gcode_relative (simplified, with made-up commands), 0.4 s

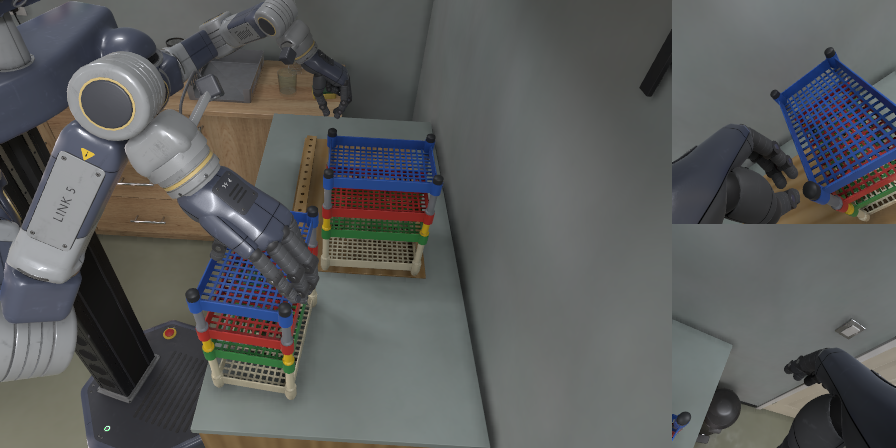R 561 -209 525, 0 0 -100, 100 0 0, 96, tips 15 -12 123, 21 106 124, 4 106 125, -13 107 122, -28 104 102. L 463 374 381, 1 0 -100, -95 -30 -1, 8, tips 16 -37 124, 24 -61 126, 6 -59 126, -10 -42 58, -22 -41 53. Base. Camera 733 -520 945, -19 68 -71, 95 30 4

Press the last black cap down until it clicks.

T1 G91 G1 X-0.3 Y0.3 Z0.2
T2 G91 G1 X-31.7 Y29.8 Z5.3 A1.1 B-4.7 C-12.3 S60.0
T2 M100 (thumb) -0.2 12.8 -1.0
T2 M100 (index) -1.1 -11.4 -1.0
T2 M100 (middle) -0.1 -11.4 -1.3
T2 M100 (ring) 0.1 0.6 2.8
T2 M100 (little) -0.1 1.1 4.1
